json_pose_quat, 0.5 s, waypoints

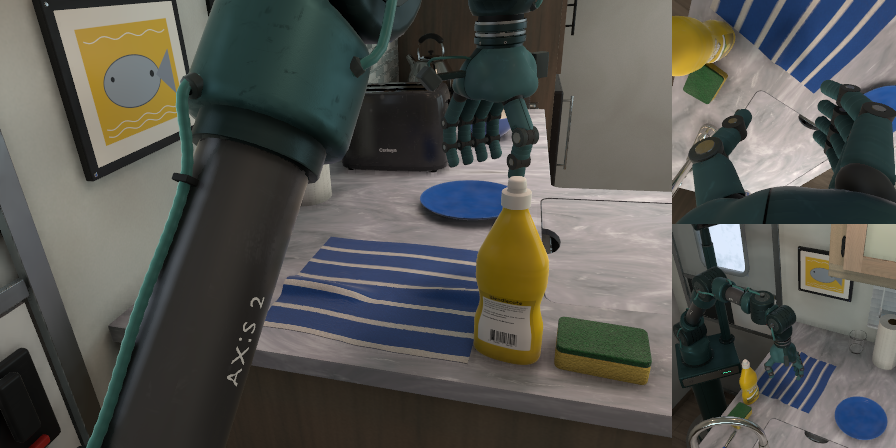R 567 318 1107, 0 0 -100, 13 99 0, 75, tips 0 -48 145, 35 46 146, 12 46 147, -12 46 147, -35 46 146. Camera 104 -190 1331, 37 83 -41, 90 -44 -8
{"arm": {"position": [0.567, 0.318, 1.107], "rotation": [0.001, -0.065, -0.998, 0.001], "gripper": 0.075, "thumb": [0.000, -0.048, 0.145], "index": [0.035, 0.046, 0.146], "middle": [0.012, 0.046, 0.147], "ring": [-0.012, 0.046, 0.147], "little": [-0.035, 0.046, 0.146]}}

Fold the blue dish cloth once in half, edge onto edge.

{"arm": {"position": [0.574, 0.347, 1.064], "rotation": [0.001, 0.235, -0.972, -0.002], "gripper": 0.077, "thumb": [0.000, -0.049, 0.144]}}
